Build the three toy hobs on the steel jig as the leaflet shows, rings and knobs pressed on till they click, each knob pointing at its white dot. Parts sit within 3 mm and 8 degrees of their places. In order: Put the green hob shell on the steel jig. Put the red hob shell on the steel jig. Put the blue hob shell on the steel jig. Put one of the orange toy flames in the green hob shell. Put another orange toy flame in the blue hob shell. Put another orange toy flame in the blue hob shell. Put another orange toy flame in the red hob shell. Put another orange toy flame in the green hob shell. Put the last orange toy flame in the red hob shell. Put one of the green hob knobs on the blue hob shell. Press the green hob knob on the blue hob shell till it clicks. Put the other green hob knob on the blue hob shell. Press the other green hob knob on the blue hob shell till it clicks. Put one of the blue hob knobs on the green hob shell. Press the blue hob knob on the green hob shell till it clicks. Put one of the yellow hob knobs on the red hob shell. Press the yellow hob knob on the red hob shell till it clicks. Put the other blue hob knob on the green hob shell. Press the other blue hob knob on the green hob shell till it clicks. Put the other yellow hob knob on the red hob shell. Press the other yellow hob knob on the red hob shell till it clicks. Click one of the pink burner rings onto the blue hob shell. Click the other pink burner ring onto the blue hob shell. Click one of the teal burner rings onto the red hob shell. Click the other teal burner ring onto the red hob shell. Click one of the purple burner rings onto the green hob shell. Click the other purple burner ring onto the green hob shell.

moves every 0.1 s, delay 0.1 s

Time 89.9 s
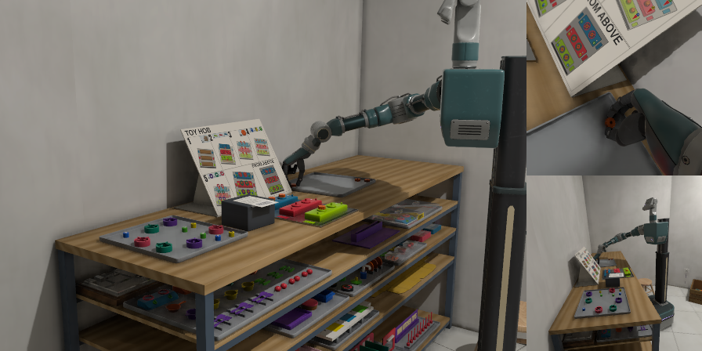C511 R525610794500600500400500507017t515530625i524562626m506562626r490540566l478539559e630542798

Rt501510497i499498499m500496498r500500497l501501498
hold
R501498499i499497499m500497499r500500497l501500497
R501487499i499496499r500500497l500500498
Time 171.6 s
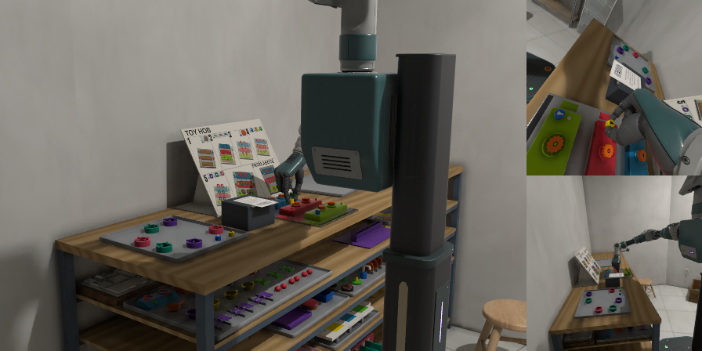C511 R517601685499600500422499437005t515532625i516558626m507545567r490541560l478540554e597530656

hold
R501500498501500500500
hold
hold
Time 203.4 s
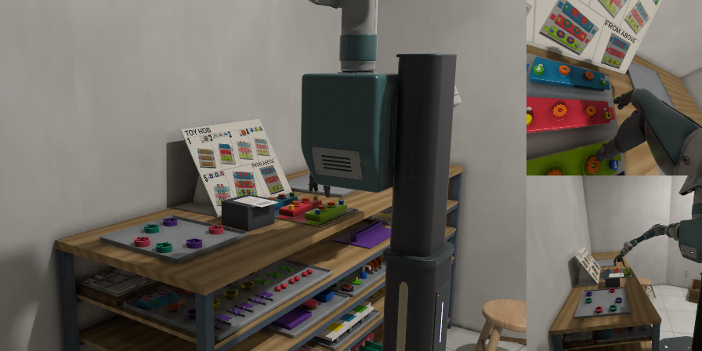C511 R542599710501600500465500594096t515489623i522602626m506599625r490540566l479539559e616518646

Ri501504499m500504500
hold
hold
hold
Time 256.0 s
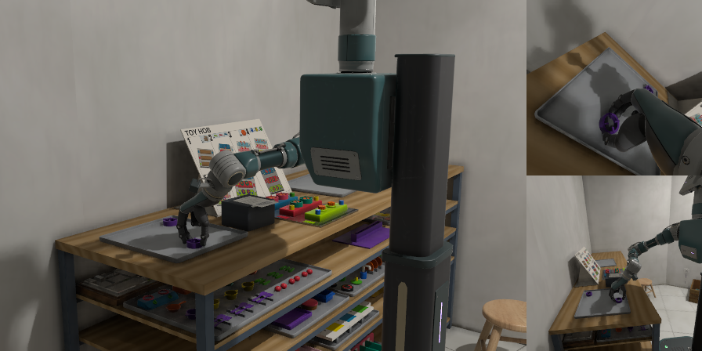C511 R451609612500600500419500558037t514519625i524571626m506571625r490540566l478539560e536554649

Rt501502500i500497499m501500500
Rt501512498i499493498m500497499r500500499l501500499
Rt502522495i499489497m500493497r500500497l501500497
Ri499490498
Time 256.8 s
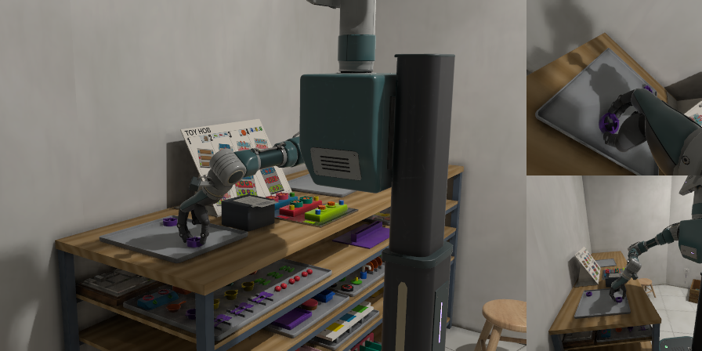C511 R451607611500600500419500558034t514521624i525570626m506570625r490540561l479539555e536554650

R514464511500499500500l500500498
R525467519500498500500r500501497l500501498
R535474528500498500500t502520495m500492497l500501498
R541481532e553480517
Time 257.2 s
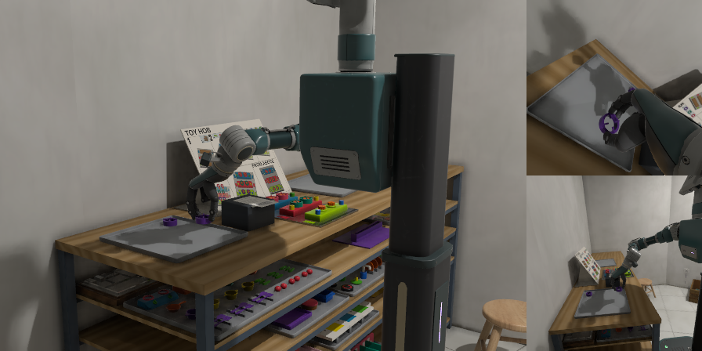C511 R458593618500600500418500557034t514521624i524570626m506569625r490540558l479540553e542546655

R542483533500498500500t503523495i498487497m500491497r499501499l500501499e557477513
R541485533t502519496i498488497m500492497r499501499
R542488534500498499500l500501499
R543492534r500501499l500501499
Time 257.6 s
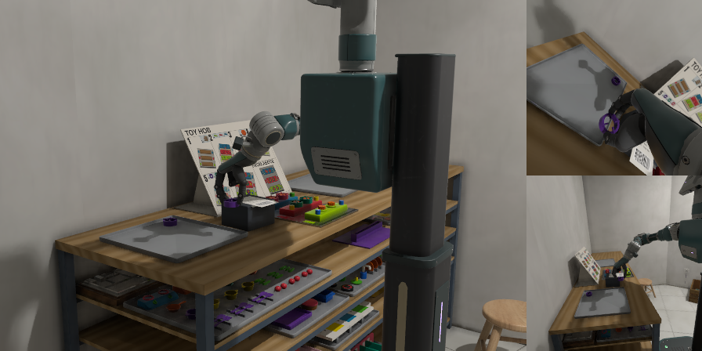C511 R476586633500600500416500555034t514521624i524570626m506569625r490541557l478541552e567537661

R543495534500499500500m500493498
R543497534500499500500r500502499
R543499535500498500500
R543500535t503520495m500492497
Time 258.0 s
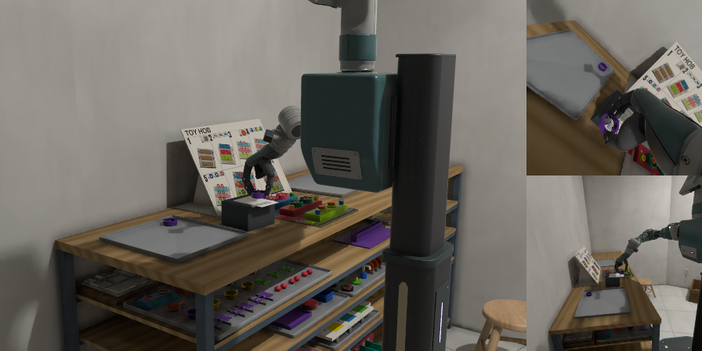C511 R495584648500600500415500553034t514521624i524570626m506569625r490543556l478542551e593529657

R543500535499499500500t503523494i499487496m500491496
R543501535499499500500t503526493i498485496m500489496
R543503535500498500500t503527492
R543506534
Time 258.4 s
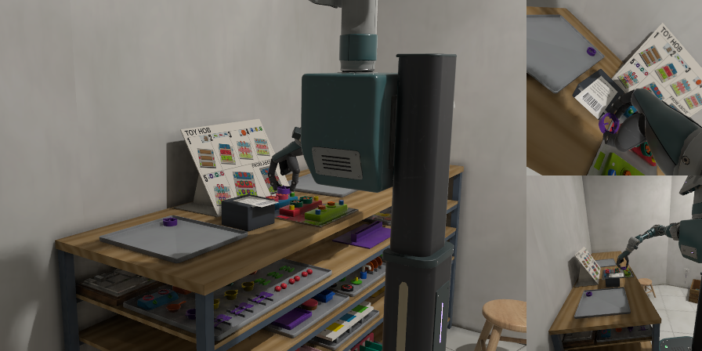C511 R514585664500600500414500551034t515521624i524570625m506569625r490543556l478542551e614520647

R543509534500499500500e525487479
R543512534500498500500e519491482
R542514534e514493486
R541516533501498499500
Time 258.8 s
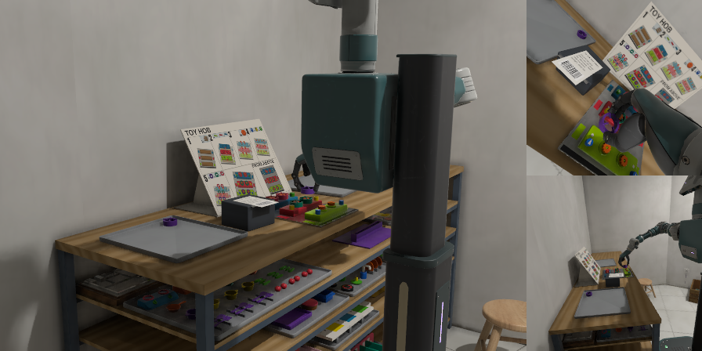C511 R532590679500600499413500549033t515521624i524570626m506569625r490543556l478542551e624514639

R540516532
R534516526
R524516518500499500500
R513513510t502523494i499486496m499490497
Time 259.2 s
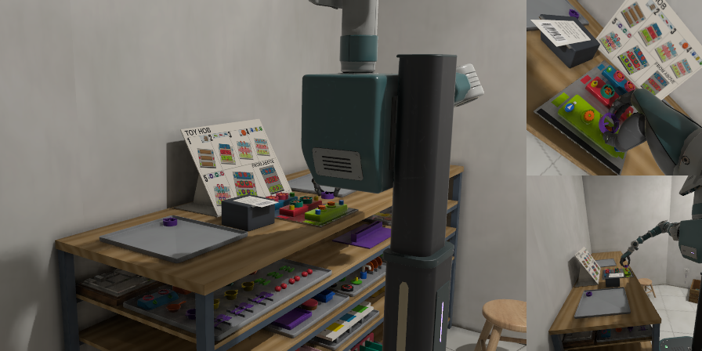C511 R548597692500600500412500548033t515521624i524570626m506569625r490543556l478542551e627512636

R505506503t502518496i499488497m499493498
R500502499
hold
hold
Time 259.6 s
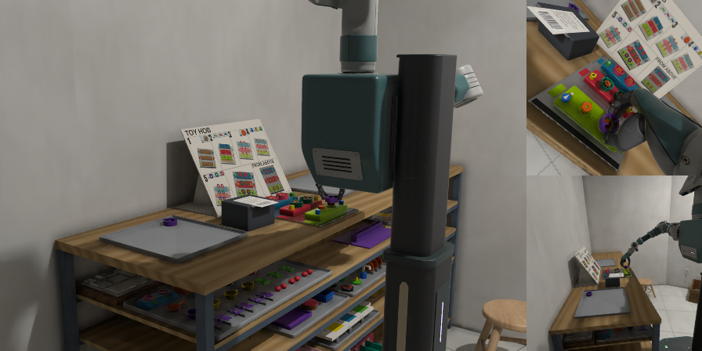C511 R550600694500600500412500547034t515521624i524570626m506569625r490543556l478542551e626513636

hold
R499501499501504500500
R499503499501507500500
R499505499500506500500
R499507498
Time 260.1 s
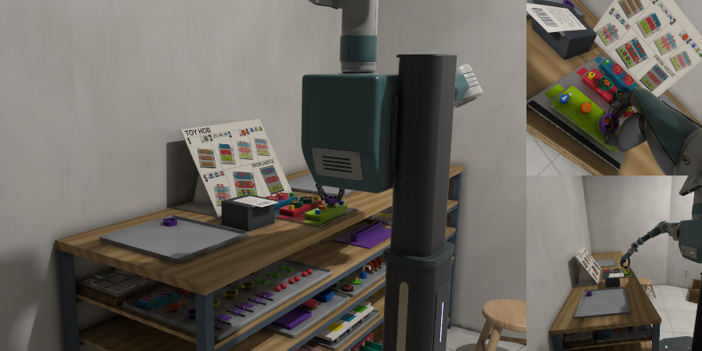C511 R550601695500600501414500551034t515521624i524570626m506569625r490543556l478542551e626512637

R500507498
R500506498
R500504498
hold
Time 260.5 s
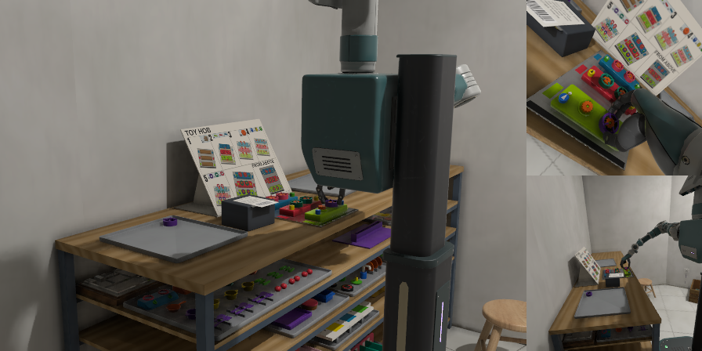C511 R550604695500600500415500553034t515521624i524570626m506569625r490543556l478542551e625513638

Rt502520495m500492497
Rt502523494i498487497m500491497
Rt503529491i497483495m500488495
R499502499t503535488i497481494m500485494
R499503499t504535488i497480494
R499506498
R500509498
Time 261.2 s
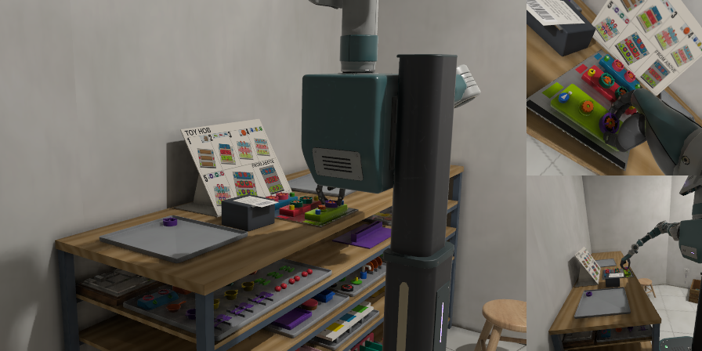C511 R550604695500600500415500553033t514521624i524570625m506568624r490543556l478542551e625513638

R500512498
R500514498
hold
R500513498
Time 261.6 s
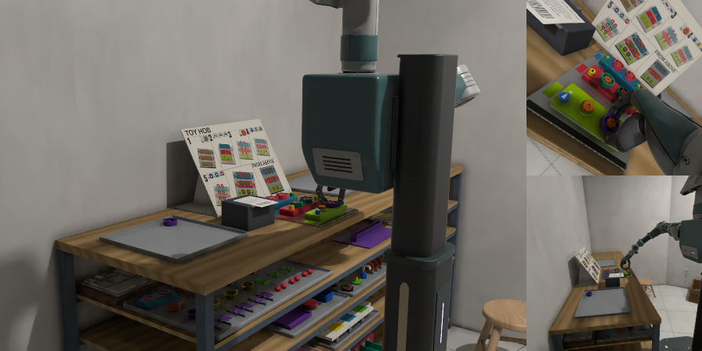C511 R550605695499600501416499554033t514521624i523569625m506568624r490543556l478542551e624513638

hold
R500511498
R500506498
R501501498
R500497498
R500495498
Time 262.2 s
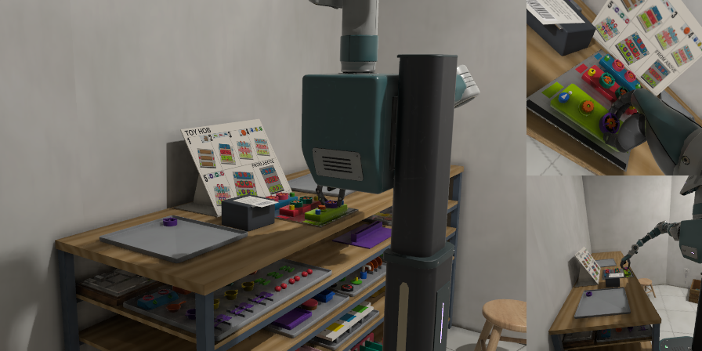C511 R550604695500600500415500553033t514521624i523569625m506568624r490543556l478542551e625513638

R500495498
R499496498t503529492i498484496m500488496
Rt503526493i499486496m500490497
hold
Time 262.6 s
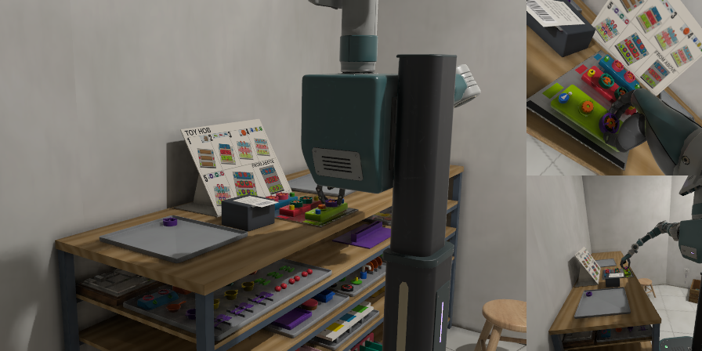C511 R550603695500600500415500553033t514521624i524570625m506568624r490543556l478542551e625513638

hold
R500501498t502520495i498489497m499492497
R500503498t500507499i499496499m500497499
R499503498t500499500i500501500m500501500
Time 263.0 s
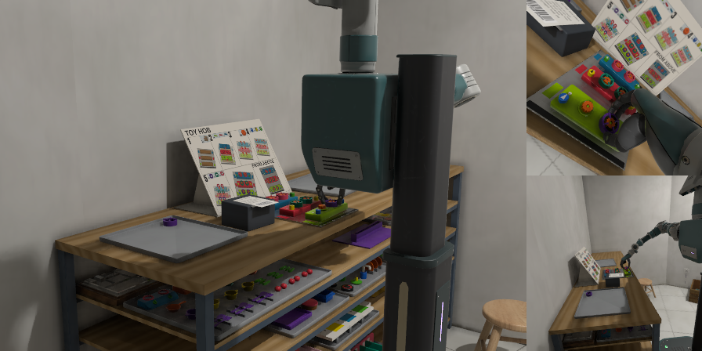C511 R550604695500600500415500553034t515521624i524570625m506569625r490543556l478542551e625513638

Rt500499500i500501500
Rt500499500i500502500m500502500
Rt500499500i500503500m500503500
Rt500496500i500506500m500506500r500499501l500499501
R499497498t501494500i500508500m500508501r500499502
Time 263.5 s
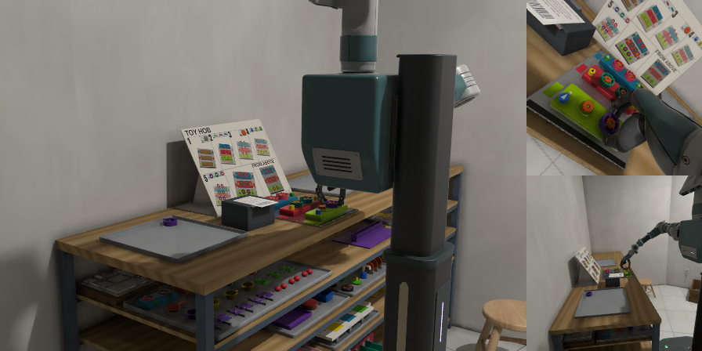C511 R550604695500600500415500553039t514518624i524572625m506571625r490543556l478542551e625513638

R499486498t501496500r500498506l501498505
R495475498i499503500r500499504l501499504
R479473493r500499507l501498504
R461478489500501500500t500501500m500501500r500499505l500499504
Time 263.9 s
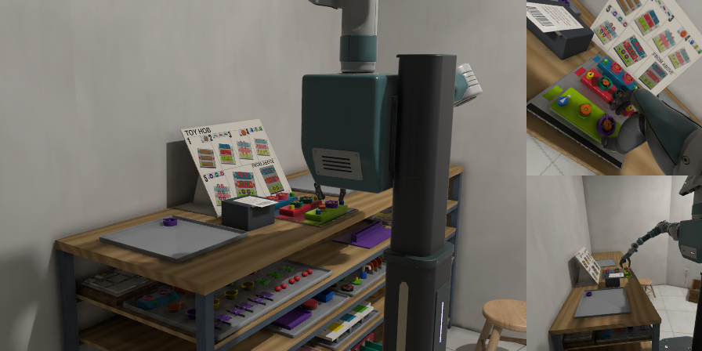C511 R549599694500600500415500553051t515513624i524580625m506579626r490541561l479540555e626512636

R450483486r500499503l500500504
R448485486500501500500r500500502l500500502
R448486485500501500500r500500501l501500501
R448486485500501500500
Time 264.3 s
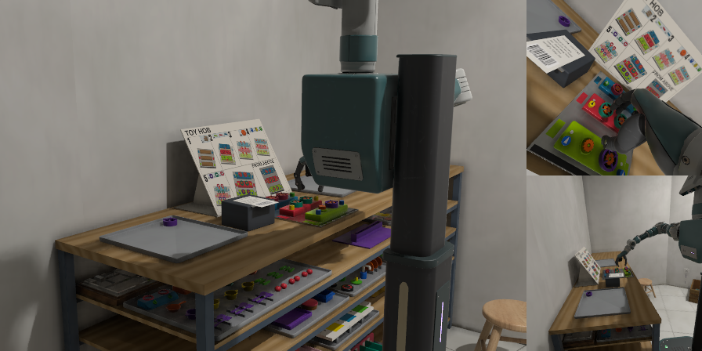C511 R530591690500600500416500554051t515514624i523580625m506580626r490540565l478539559e621515642

R448488485500501500500
R447490485501502500500
R447493485e462516521
R447495484e456512520
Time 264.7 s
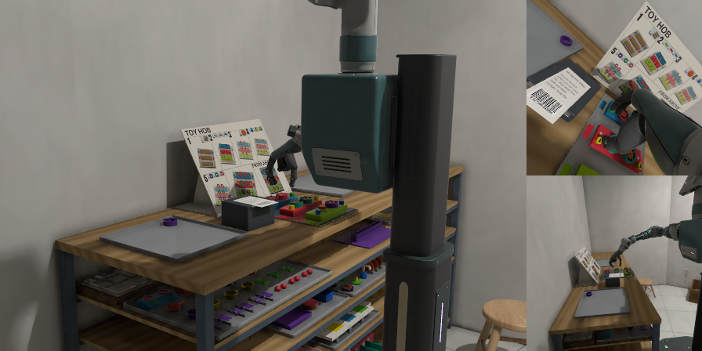C511 R508586684500600500417500556051t515514624i523580625m506580626r490540566l479539559e608524651

R447497485500501500500e455514517
R447499484e453516514
R447500485500501500500e452514511
R447499485501501500500e450512508
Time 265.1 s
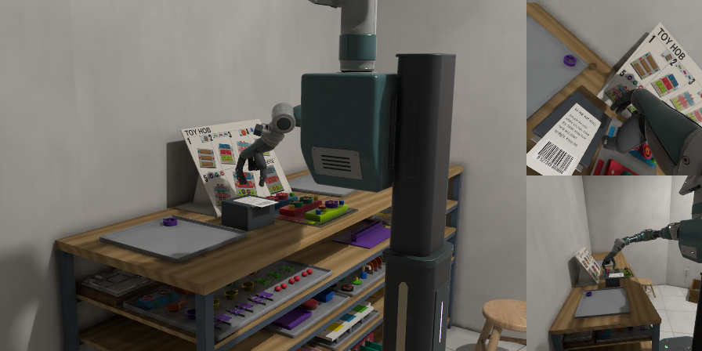C511 R485585678500600499418501557051t515514624i523580625m506580626r490540566l479539559e588530659

R447500485e449510505
R448502484501501501500
R448505485501502501500
R449509485
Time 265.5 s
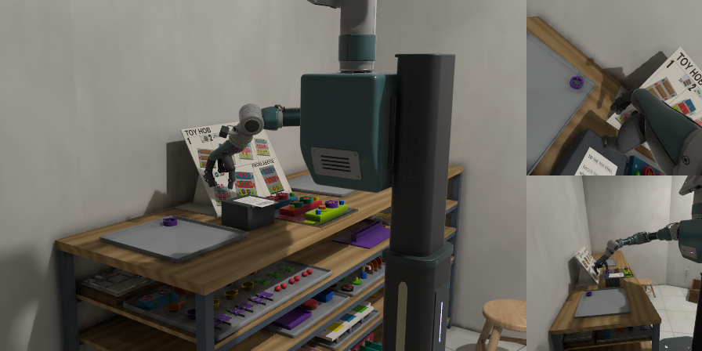C511 R462585672500600500419500559051t515514624i523580625m506580626r490540566l479539559e565534661

R449513485
R451517485501501500500
R455522486e453510484
R460525488501501501500
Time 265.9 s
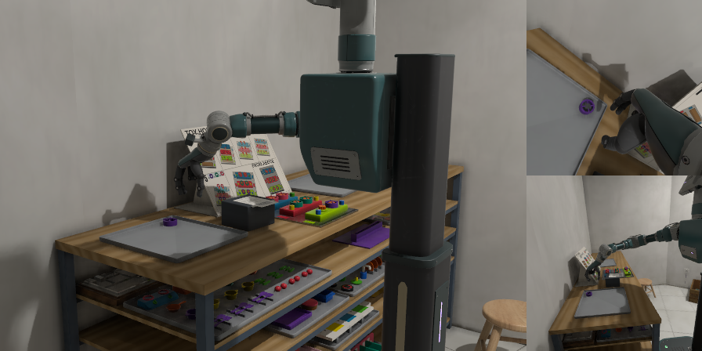C511 R440591666501600500420501560051t515514624i523580625m506580626r490540566l479539559e543539657

R473525492501501501500
R486524495
R496515498
hold
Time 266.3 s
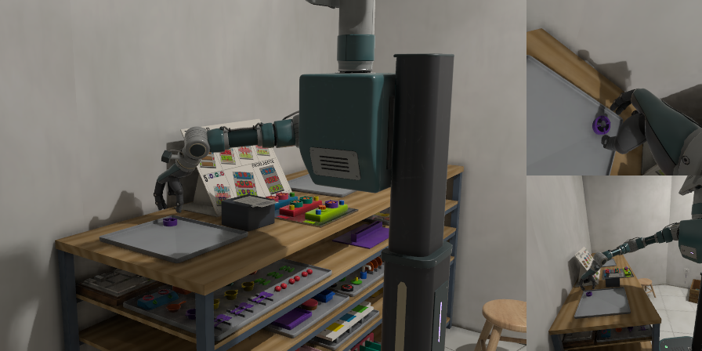C511 R427601662501600500421501561051t515514624i523580625m506580626r490540566l479539559e530544651

hold
hold
R501506499
R501513500
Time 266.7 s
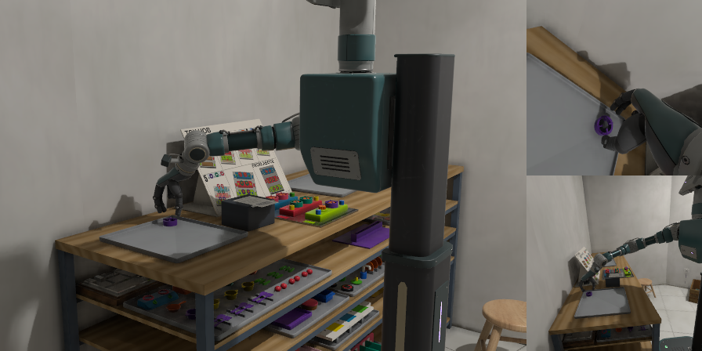C511 R427603662500600500421500561051t515514624i523580625m506580626r490540566l479539559e530545650

R501515500
R500512499
R500507498
hold
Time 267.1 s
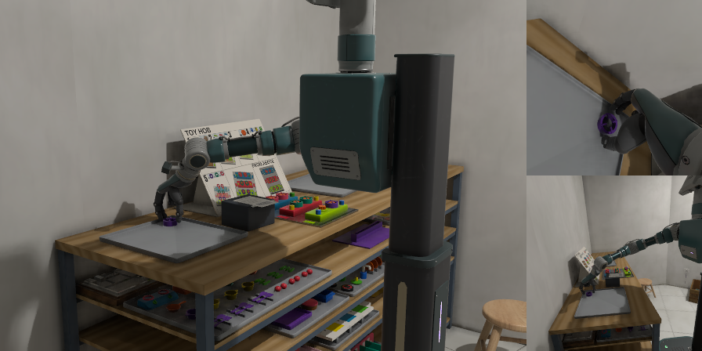C511 R427608663500600500421500561051t515514624i523580625m506580626r490540566l479539559e530547649

hold
Rt500503500i500497500m500497500
Rt500505500i500495500m500495500
Rt500505500i500495500m500495500
Rt500504500i500495500m500495500
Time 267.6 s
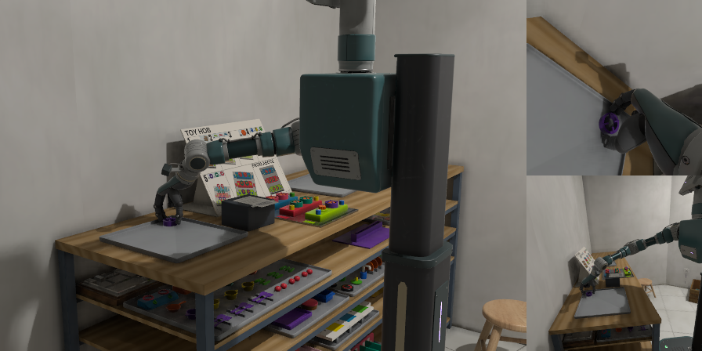C511 R427609663500600500421500561046t515516624i523578625m506577626r490540566l479539559e530548649

Rt500504500i500495500m500495500
Rt500504500i500495500m500495500
Rt500499500i500499500m500494500
Rt500505499i500497499m500498499
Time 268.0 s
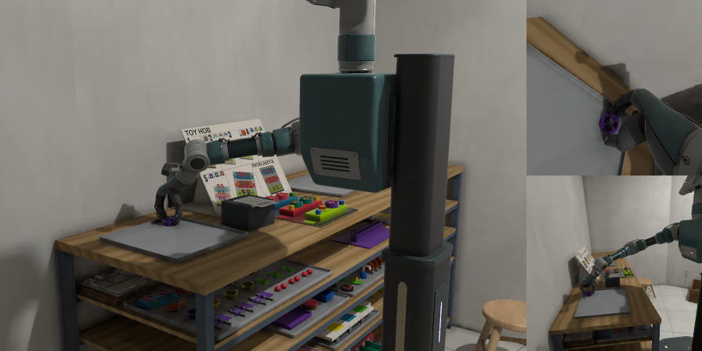C511 R427609663500600500421500561037t515520625i524572626m506571626r490540566l479539559e529548649

R501500498t501516497i499493499m500494498r500500498l500501498
Rt502526493i499489497m500491496r500500497l500500497
R501497499t502527493i499487497m499489496r500500497
R500486499i499486496m499487495r500500497l501500497
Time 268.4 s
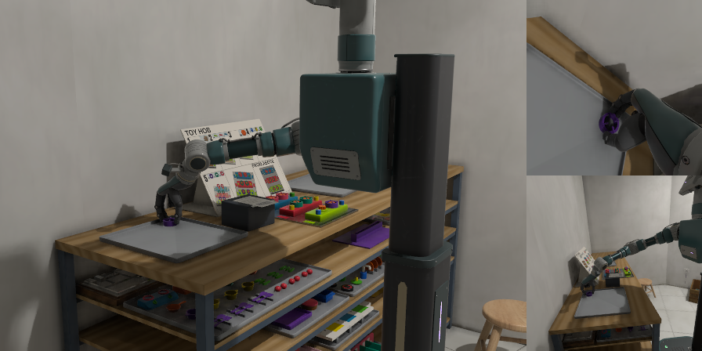C511 R427609663500600500421500561034t515522624i523571625m506570625r490540564l479539558e530548649

R502472499r500500497e502486506
R512464501r500500497l501501498e512482512
R524462504500499500500t502526492m500488496r500500497l500500498e524482516
R538467505499498500500
